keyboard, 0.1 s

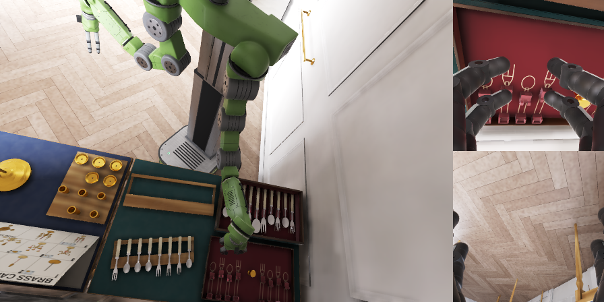R -513 874 992, -28 95 13, 33 23 -91, 126, tips 18 -74 147, 18 74 147, -18 74 147, -18 -74 147. L 253 1003 14, 10 97 -23, 99 -10 2, 34, tips 19 25 147, 18 -25 146, -18 -25 147, -18 25 147. Base. Camera 1100, 20 88 43, 97 -22 0

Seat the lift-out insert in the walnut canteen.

L> d16 f2 s14 k2 q4 j1
